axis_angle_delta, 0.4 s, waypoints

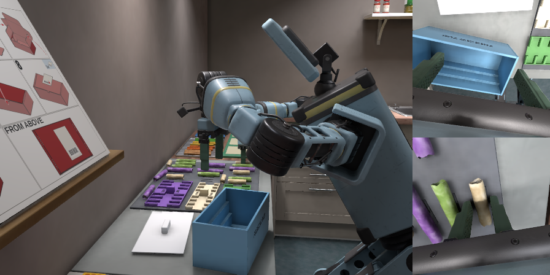R 500 -370 27, 0 -1 -100, 20 -98 1, 29. L 401 357 230, 0 0 -100, 0 -100 0, 110. Base. Camera 53 1369 519, 33 -92 -21, -94 -34 0

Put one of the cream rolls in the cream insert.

right position: 0.0 0.0 -0.2; rotation: 0.28 -0.17 -0.95 1.0; gripper: 2.0
left position: 0.0 0.0 0.0; rotation: 0.59 0.80 0.06 0.4
base: -0.1 0.0 0.0
